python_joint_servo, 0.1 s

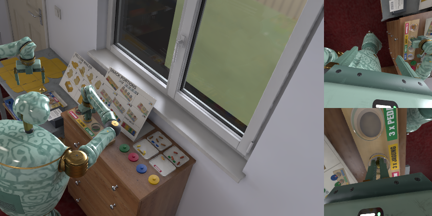R joints 91 12 -77 75 -142 123 136, 542 -43 994, -1 0 -100, -89 46 1, 11. L joints 159 37 -102 96 -92 140 -133, 339 175 1331, 0 0 -100, 61 -79 0, 110. Torso joints 313. Base. Camera -742 -743 2404, 74 15 -65, 32 -93 16
right.servo_j([1.592, 0.211, -1.348, 1.303, -2.476, 2.146, 2.370])
right.gripper.move(0.011)
left.servo_j([2.781, 0.638, -1.787, 1.682, -1.603, 2.444, -2.318])
left.gripper.move(0.110)
torso.move(0.313)
base.move(0.000, 0.000, 0.000)

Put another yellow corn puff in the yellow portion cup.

right.servo_j([1.593, 0.212, -1.348, 1.306, -2.475, 2.148, 2.372])
right.gripper.move(0.015)
